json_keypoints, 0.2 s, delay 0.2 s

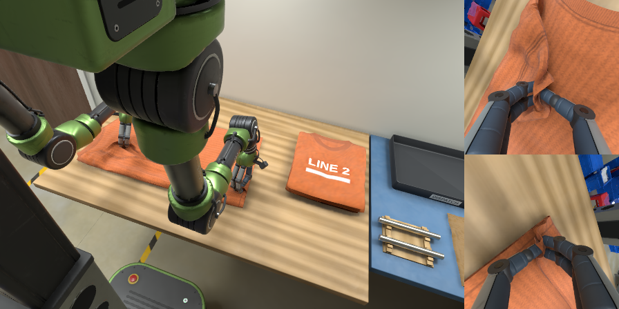R 414 -258 34, -55 -1 -83, -78 37 51, 0, tips 0 -6 143, 12 7 145, -12 9 145. L 450 240 38, -50 -1 -87, 75 50 -43, 0, tips 0 6 142, 12 -10 146, -12 -9 145. Base. Camera -186 -394 843, 67 19 -72, 33 -94 6
{"right": {"points": [480.8, -256.9, 133.8, 422.0, -261.8, 28.9, 406.5, -254.4, 39.1], "thumb": [0.0, -6.4, 142.5], "index": [11.5, 7.4, 144.9], "middle": [-11.5, 8.6, 144.7]}, "left": {"points": [509.6, 240.6, 142.0, 457.3, 244.9, 33.6, 442.4, 234.8, 42.3], "thumb": [0.0, 5.5, 142.1], "index": [11.5, -10.1, 145.5], "middle": [-11.5, -8.8, 145.0]}, "base": [0.0, 0.0, 0.000]}

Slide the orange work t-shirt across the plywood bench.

{"right": {"points": [483.9, -257.6, 132.6, 426.0, -262.5, 27.1, 410.4, -255.2, 37.3], "thumb": [0.0, 9.5, 133.6], "index": [11.5, -5.7, 138.9], "middle": [-11.5, -4.3, 138.8]}, "left": {"points": [515.6, 242.4, 138.4, 463.4, 246.7, 30.0, 448.4, 236.6, 38.6], "thumb": [0.0, -9.7, 134.2], "index": [11.5, 5.1, 138.4], "middle": [-11.5, 5.1, 138.7]}, "base": [0.1, 0.0, 0.000]}
